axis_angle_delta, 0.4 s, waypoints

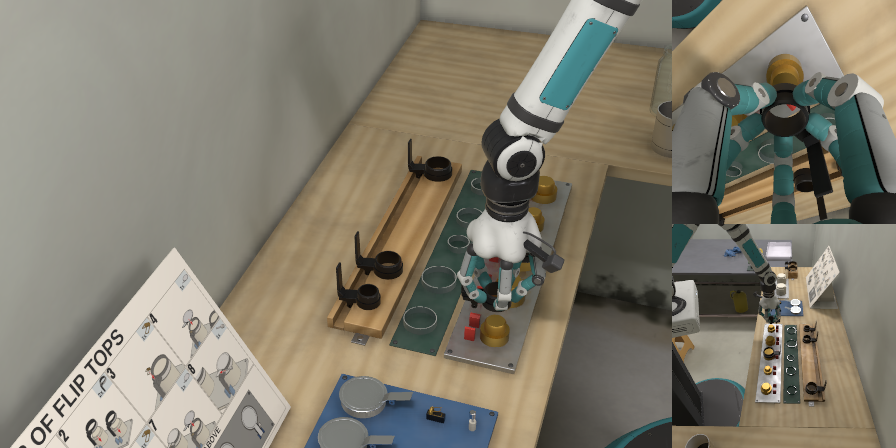R 510 67 906, 1 -1 -100, 95 -32 2, 35, tips 0 -24 147, 24 -7 146, 16 21 147, -16 21 147, -24 -7 146. Camera 690 1138 1834, 4 -80 -60, -100 -2 -4

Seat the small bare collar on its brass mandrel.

position: 0.0 0.3 -1.7; rotation: 0.99 -0.10 0.02 0.3; gripper: 2.1; thumb: 0.0 0.8 -0.4; index: -1.2 0.3 -0.5; middle: -1.1 -0.9 -0.6; ring: 1.2 -1.0 -0.7; little: 1.1 0.3 -0.5
